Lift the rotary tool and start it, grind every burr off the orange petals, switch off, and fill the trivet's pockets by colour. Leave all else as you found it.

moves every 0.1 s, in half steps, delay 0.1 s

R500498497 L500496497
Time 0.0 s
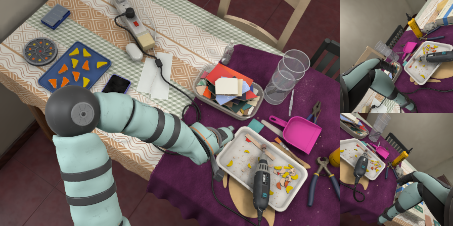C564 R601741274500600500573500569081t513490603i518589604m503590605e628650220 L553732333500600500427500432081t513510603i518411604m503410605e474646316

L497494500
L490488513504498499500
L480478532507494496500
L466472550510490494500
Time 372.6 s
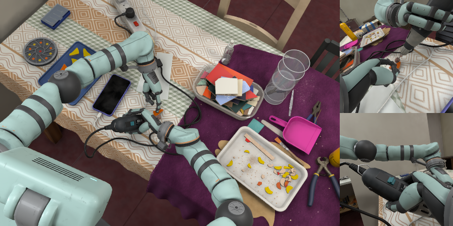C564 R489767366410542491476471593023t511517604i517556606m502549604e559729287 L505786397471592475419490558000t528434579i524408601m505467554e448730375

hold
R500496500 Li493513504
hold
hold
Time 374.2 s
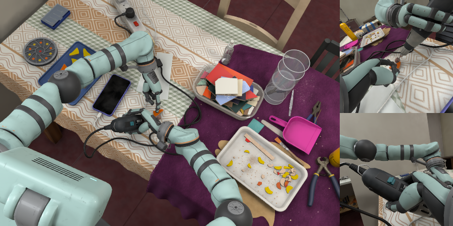C564 R489768366410542491476471593023t511517604i517556606m502549604e559730287 L505786397471593475419491558000t528434579i524408602m505467554e448730375

hold
hold
hold
R501496502
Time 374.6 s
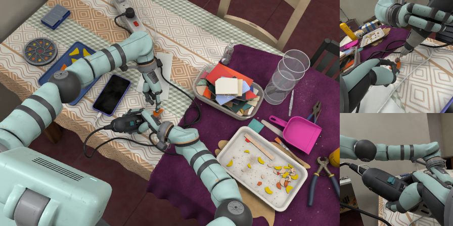C564 R489768366410542491476471593023t511517604i517556606m502549604e559730287 L505786397471593475419491558000t528434579i524408602m505467554e448730375

hold
Li493513503
hold
hold
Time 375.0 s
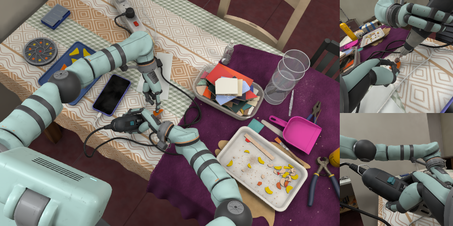C564 R489768366410542491476471593023t511517604i517556606m502549604e559729287 L505786397471593475419491558000t528434579i524408602m505467554e448730375

hold
hold
hold
hold
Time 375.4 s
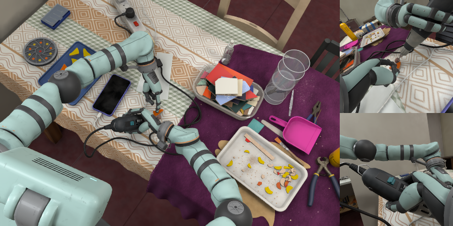C564 R489768366410542491477471593023t511517604i517556606m502549604e559729287 L505786396471593475419491558000t528434579i524408602m505467554e448730375

hold
hold
hold
Li494513504
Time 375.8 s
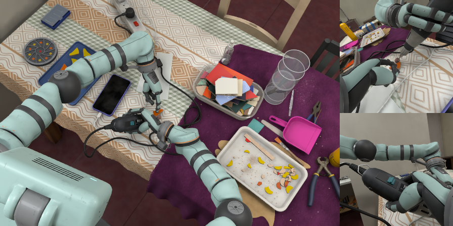C564 R489768366410542491477471593023t511517604i517556606m502549604e559729287 L505786396471593475419491558000t528434579i524408602m505467554e448730375

hold
R501498502
hold
Li493512503
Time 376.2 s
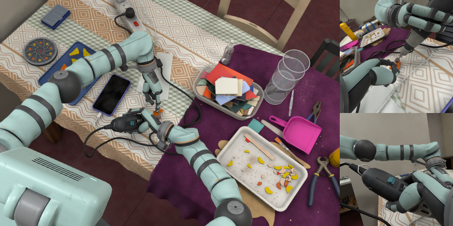C564 R489768366410542491477471593023t511517604i517556606m502549604e558730287 L505786397471593475419491558000t528434579i524408602m505467554e448730375

hold
hold
R500496500
hold
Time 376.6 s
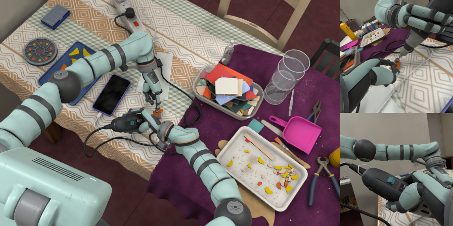C564 R489768366410542491477471593023t511517604i517556606m502549604e558730287 L505786397471593475419491558000t528434579i524408602m505467554e448730375

hold
hold
R500496500500498500500
R502496499500496500500
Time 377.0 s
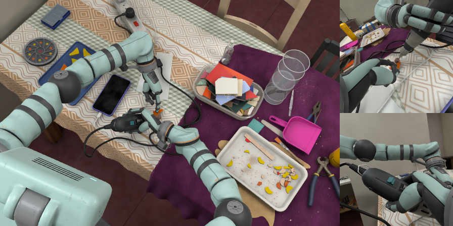C564 R489768366410542490476471593023t511517604i517556606m502549604e558730287 L505786397471593475419491558000t528434579i524408602m505467554e448730375

R500498497
R500498497502498499500
hold
hold
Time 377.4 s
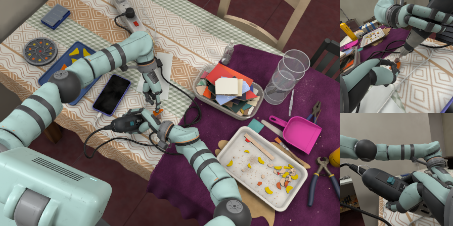C564 R489768366410543489475470592023t511517604i517556606m502549604e558729288 L505786397471593475419491558000t528434579i524408602m505467554e448730375

hold
R501498502
Li494512502
hold
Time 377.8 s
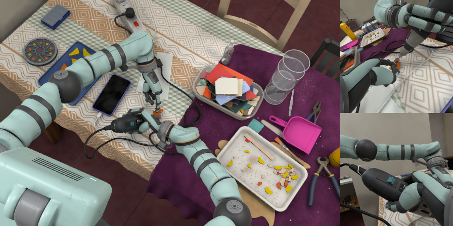C564 R489768366410543489475470592023t511517604i517556606m502549604e558729288 L505786397471593475419491558000t528434579i524408602m505467554e448730375

R500496500
hold
Li494511503
hold
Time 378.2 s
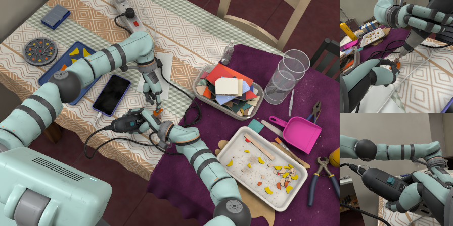C564 R489768366410543489475470592023t511517604i517556606m502549604e558730288 L505786396471592475419491558000t528434579i524408601m505467554e448730375

hold
hold
Li493511504
hold
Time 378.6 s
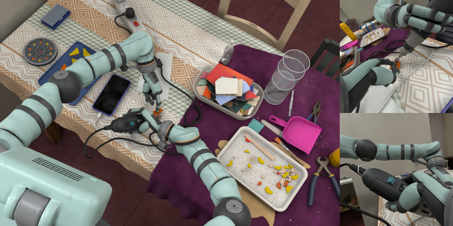C564 R489768366410543489475470592023t511517604i517556606m502549604e558730288 L505786397471592475419491558000t528434579i524408601m505467554e448730375

Li493512504
hold
hold
R501496502
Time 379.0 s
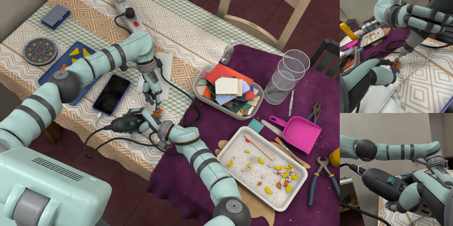C564 R489768366410543489475470592023t511517604i517556606m502549604e558730288 L505786397471593475419491558000t528434579i524408602m505467554e448730375

hold
hold
hold
hold
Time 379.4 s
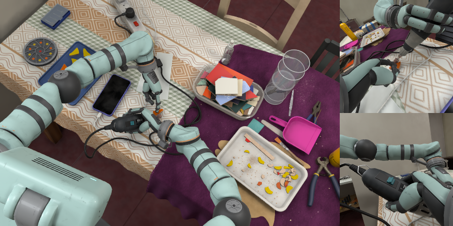C564 R490768366410543489475470592023t511517604i517556606m502549604e558729288 L505786397471593475419491558000t528434579i524408602m505467554e448730375

hold
hold
hold
hold
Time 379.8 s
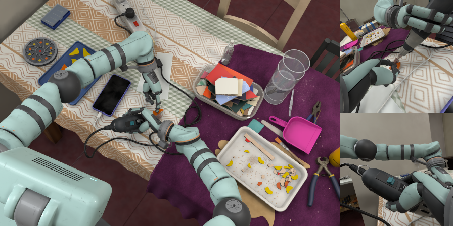C564 R490768366410543489475470592023t511517604i517556606m502549604e558729288 L505786397471593475419491558000t528434579i524408602m505467554e448730375

hold
hold
hold
hold
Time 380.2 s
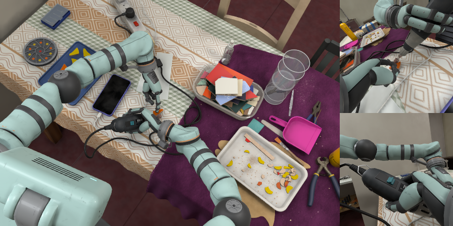C564 R490768366410543489475470592023t511517604i517556606m502549604e558729288 L505786397471593475419491558000t528434579i524408602m505467554e448730375

hold
R499498498
hold
R500498497
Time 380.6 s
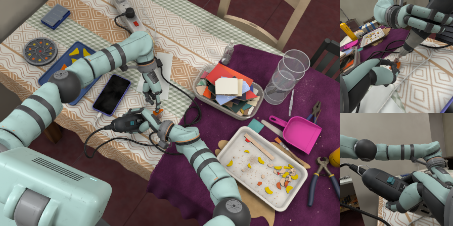C564 R489768366410543489475470592023t511517604i517556606m502549604e558730288 L505786397471593475419491558000t528434579i524408602m505467554e448730375

hold
hold
hold
hold
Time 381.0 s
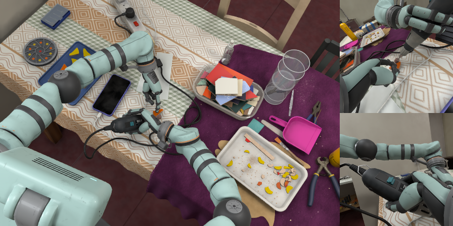C564 R489768366410543489475470592023t511517604i517556606m502549604e558730288 L505786397471593475419491558000t528434579i524408602m505467554e448730375

Li494513503
hold
R501496502
hold
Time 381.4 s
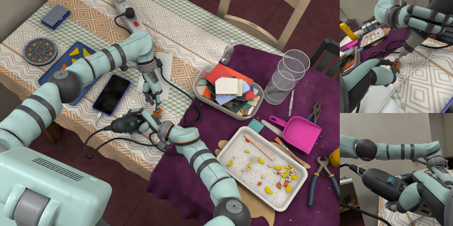C564 R489768366410543489475470592023t511517604i517556606m502549604e558730288 L505786397471593475419491558000t528434579i524408602m505467554e448730375

hold
hold
hold
Li493512504
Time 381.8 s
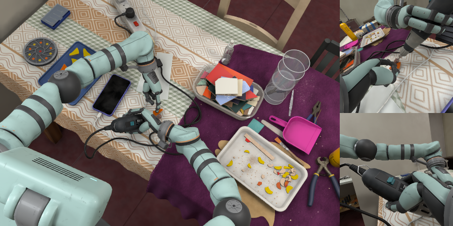C564 R490768366410543489475470592023t511517604i517556606m502549604e558730288 L505786397471593475419491558000t528434579i524408602m505467554e448730375

hold
Li493511504
hold
Li493512503
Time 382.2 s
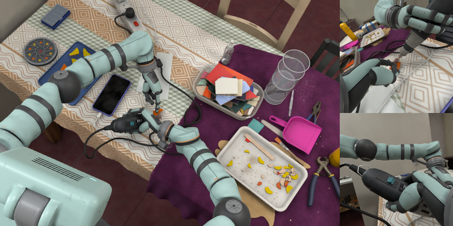C564 R489768366410543489475470592023t511517604i517556606m502549604e558730288 L505786397471593475419491558000t528434579i524408603m505467554e448730375

Li493514503
Li493513503
L495516497i493512503
Li494510502
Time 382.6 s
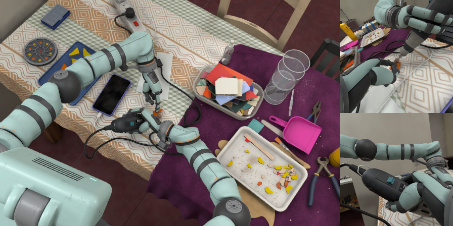C564 R489768366410543489475470592023t511517604i517556606m502549604e558730288 L505786397471593475419491558000t528434579i524409603m505467554e448730375

hold
hold
R501496502
Li493510503
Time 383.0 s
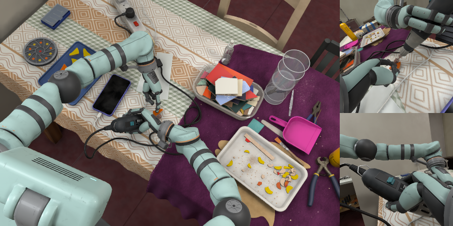C564 R489768366410543489475470592023t511517604i517556606m502549604e558730288 L505786397471592475419491558000t528434579i524408602m505467554e448730375

hold
hold
R500498500
hold
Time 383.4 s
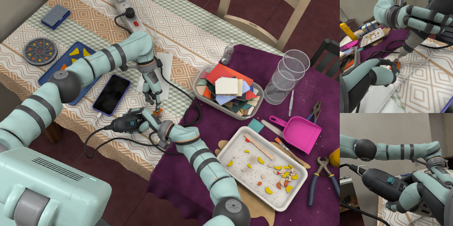C564 R490768366410543489475470592023t511517604i517556606m502549604e558730288 L505786397471593475419491558000t528434579i524408602m505467554e448730375

hold
hold
R502496499500498500500
R502496499500496500500
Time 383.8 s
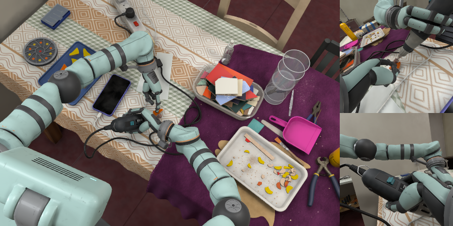C564 R490768366410543489474470592023t511517604i517556606m502549604e557730288 L505786397471593475419491558000t528434579i524408602m505467554e448730375

R502496499
R502496499500498500500
R502496499500498500500
hold
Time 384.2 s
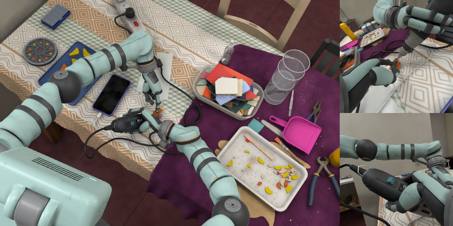C564 R490768366410542487473470592023t511517604i517556606m502549604e557730288 L505786397471593475419491558000t528434579i524408602m505467554e448730375

hold
hold
hold
hold
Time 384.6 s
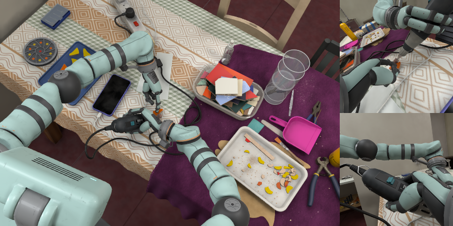C564 R490768366410542487473470592023t511517604i517556606m502549604e557729288 L505786397471592475419491558000t528434579i524408602m505467554e448730375

hold
hold
R500498500
hold
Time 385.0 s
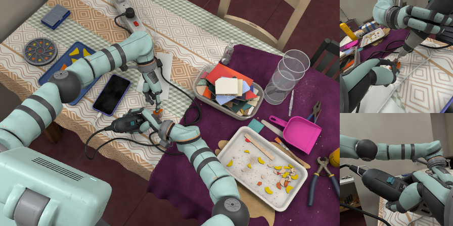C564 R490768366410542487473470591023t511517604i517556606m502549604e557730289 L505786397471593475419491558000t528434579i524408602m505467554e448730375

hold
hold
hold
hold
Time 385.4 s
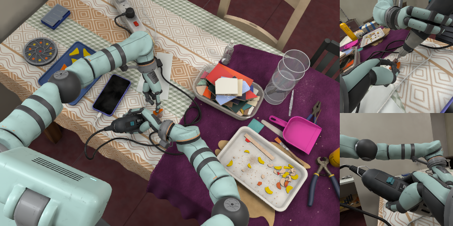C564 R490769366410542487473470591023t511517604i517556606m502549604e557730289 L505786397471592475419491558000t528434579i524407602m505467554e448730375

hold
hold
R501496502
hold
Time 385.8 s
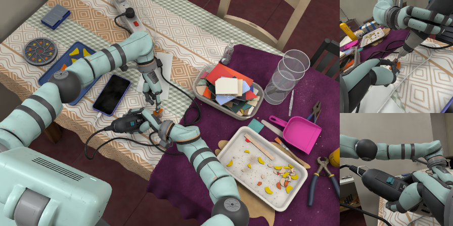C564 R490769366410542487473470591023t511517604i517556606m502549604e557730289 L505786397471592475419491558000t528434579i524407602m505467554e448730375

hold
hold
hold
Li493512503
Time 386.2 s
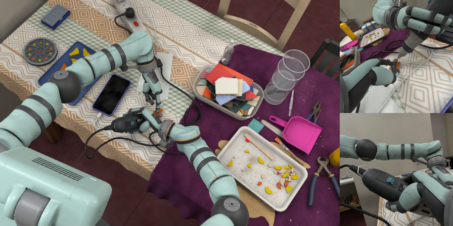C564 R490769366410542487473470591023t511517604i517556606m502549604e557730289 L505786397471593475419491558000t528434579i524407602m505467554e448730375

hold
hold
hold
hold
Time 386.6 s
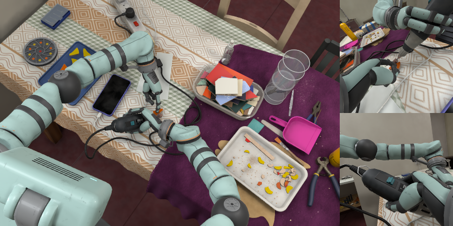C564 R490768366410542487473470591023t511517604i517556606m502549604e557730289 L505786397471593475419491558000t528434579i524407602m505467554e448730375

hold
hold
hold
hold
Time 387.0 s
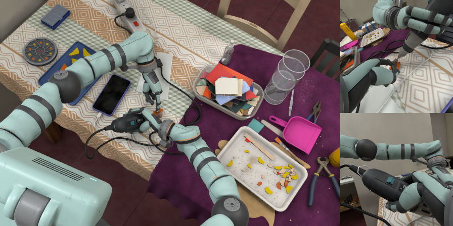C564 R490769366410542487473470591023t511517604i517556606m502549604e557730289 L505786397471593475419491558000t528434579i524407602m505467554e448730375

R502498499
R502498499500498500500 Li493512504
R503498497500496500500
hold
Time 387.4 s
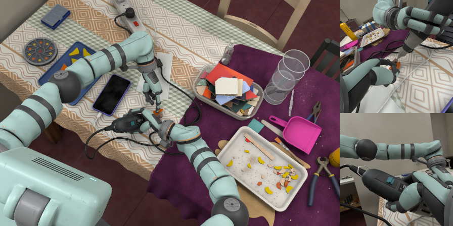C564 R490769366410542487472470591023t511517604i517556606m502549604e557730289 L505786397471592475419491558000t528434579i524407602m505467554e448730375

R503496500500498500500
Li493511503
hold
hold
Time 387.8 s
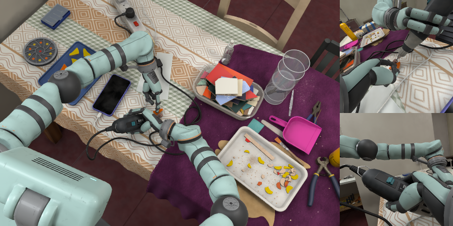C564 R490769366411542485471470591023t511517604i517556606m502549604e556730289 L505786397471593475419491558000t528434579i524407602m505467554e448730375

hold
hold
hold
hold
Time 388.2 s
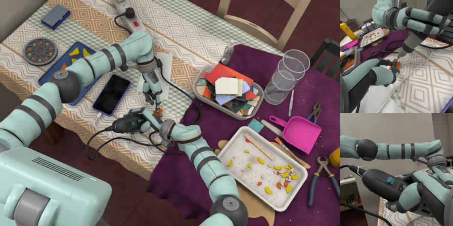C564 R490769366411542485471470591023t511517604i517556606m502549604e556730289 L505786397471593475419491558000t528434579i524407602m505467554e448730375

hold
hold
Li493511502
hold
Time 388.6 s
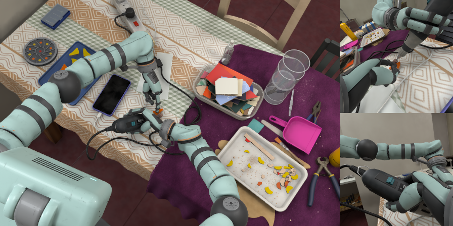C564 R490769366411542485471470591023t511517604i517556606m502549604e556730289 L505786397471593475419491558000t528434579i524407602m505467554e448730375

R500496500 Li493512502
hold
Li494513503
R498498501
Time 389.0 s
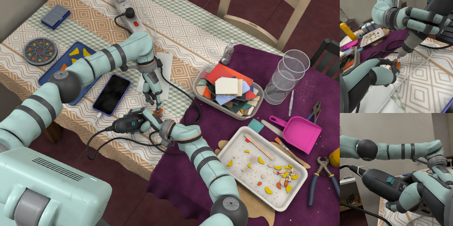C564 R490769366411542485471470591023t511517604i517556606m502549604e556730289 L505786396471592475419491558000t528434579i524407601m505467554e448730375

hold
hold
hold
hold
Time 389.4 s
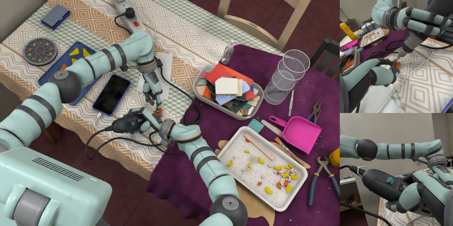C564 R490769366411542485471470591023t511517604i517556606m502549604e556730289 L505786396471592475419491558000t528434579i524408601m505467554e448730375

Li493512504
R501496502
hold
hold
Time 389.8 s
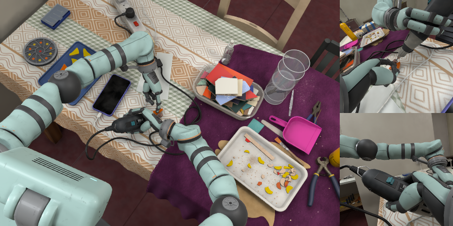C564 R490769366410542485471470591023t511517604i517556606m502549604e556730289 L505786396471592475419491558000t528434579i524407601m505467554e448730375

R500496500502502499500 Li493512504
hold
R500496500500500500500
hold
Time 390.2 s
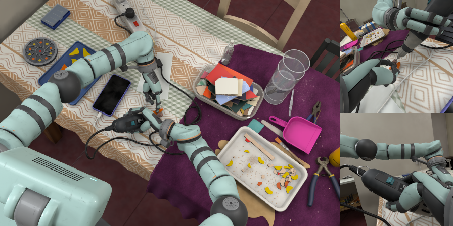C564 R490769367411543486472470591023t511517604i517556606m502549604e556730289 L505786397471593475419491558000t528434579i524407602m505467554e448730375

Li494512504
hold
hold
R500498497 Li493514503
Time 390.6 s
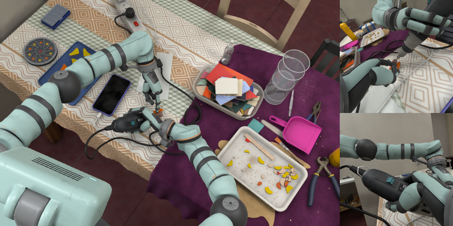C564 R490769367410542486472470591023t511517604i517556606m502549604e556730289 L505786397471593475419491558000t528434579i524407602m505467554e448730375

R500498497500498500500
hold
R502496499 Li494512503
hold
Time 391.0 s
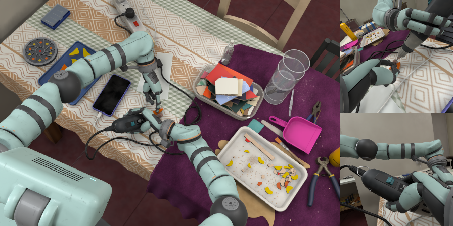C564 R490769366411542485471470591023t511517604i517556606m502549604e556730289 L505786396471593475419491558000t528434579i524408602m505467554e448730375

hold
hold
hold
hold
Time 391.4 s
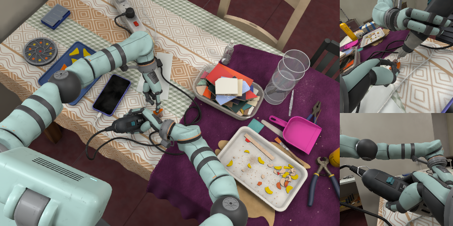C564 R490769366411542485471470591023t511517604i517556606m502549604e556730289 L505786397471593475419491558000t528434579i524408602m505467554e448730375

hold
hold
R498498501
Li494512503
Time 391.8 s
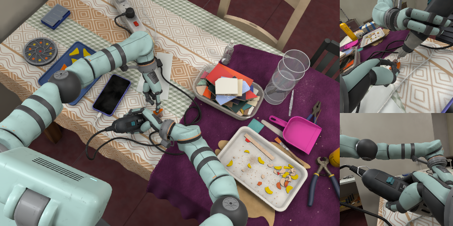C564 R490769366411542485471470591023t511517604i517556606m502549604e556730289 L505786397471593475419491558000t528434579i524408602m505467554e448730375

R500496500
hold
hold
hold
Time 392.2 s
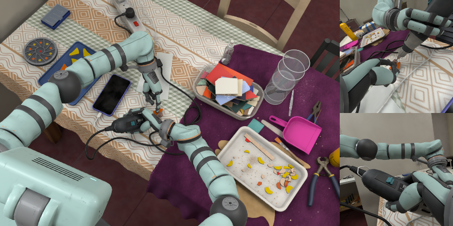C564 R490769366411542485471470591023t511517604i517556606m502549604e556730289 L505786397471593475419491558000t528434579i524408602m505467554e448730375

hold
hold
hold
R500496503
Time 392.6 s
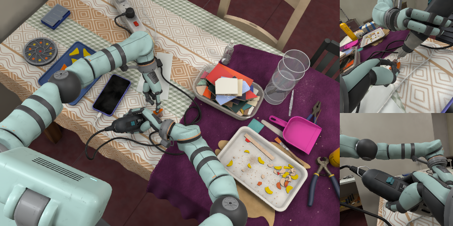C564 R490769366411542485471470591023t511517604i517556606m502549604e556730289 L505786397471593475419491558000t528434579i524408602m505467554e448730375

hold
R500498500
R500498500500502500500
hold
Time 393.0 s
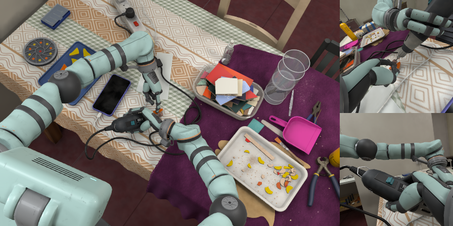C564 R490769367411542485471470591023t511517604i517556606m502549604e556730290 L505786397471593475419491558000t528434579i524408602m505467554e448730375

hold
hold
hold
hold
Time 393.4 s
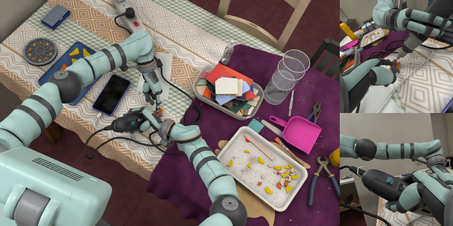C564 R490769367410542486472470591023t511517604i517556606m502549604e556730289 L505786397471593475419491558000t528434579i524408602m505467554e448730375

R500496500
hold
hold
hold
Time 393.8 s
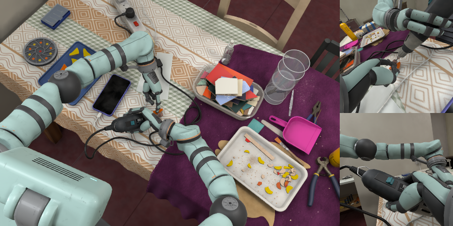C564 R490769367410542486472470591023t511517604i517556606m502549604e556730289 L505786397471593475419491558000t528434579i524408602m505467554e448730375

hold
hold
hold
hold
